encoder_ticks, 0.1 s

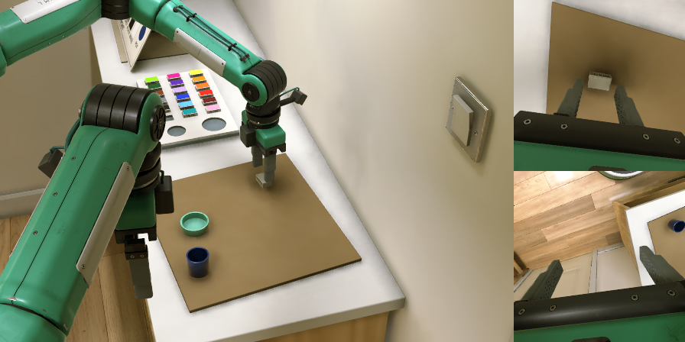R joints 116 56 -86 121 -64 104 -112, 438 -245 328, 0 0 -100, 0 100 0, 110. L joints 97 40 -112 86 96 -73 -118, 659 265 48, 0 0 -100, 32 -95 0, 45. Torso joints 533. Camera 505 -909 974, 9 78 -62, 99 -13 -1
3369,2685,1069,3420,1321,3231,778,110,3152,2507,773,3028,3146,1217,711,45,533

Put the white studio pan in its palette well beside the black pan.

3369,2684,1068,3420,1321,3231,778,110,3147,2506,773,3025,3143,1221,710,45,533
